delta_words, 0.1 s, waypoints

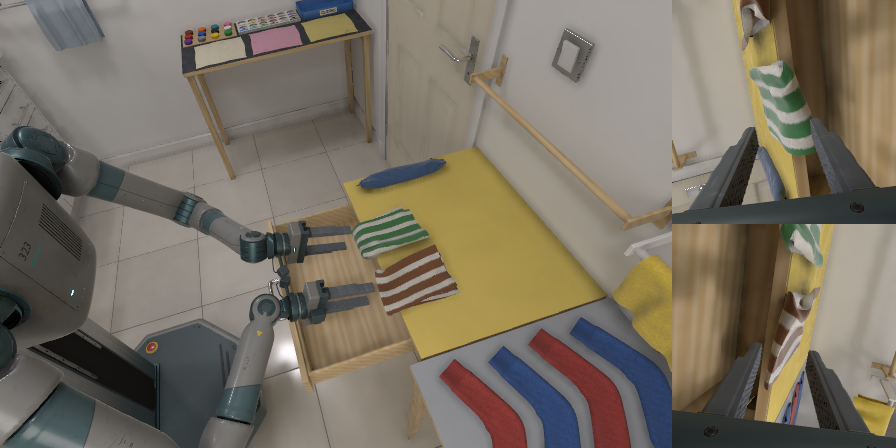R -3 854 461, 92 28 28, 26 -96 9, 50. L -58 857 648, 92 29 27, -28 96 -8, 59. Base. Camera 1641, -7 77 63, 100 9 0

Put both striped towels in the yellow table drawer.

R right 1 down 1 tipaway 0 L right 3 down 3 near 2 tipaway 0 B500500500
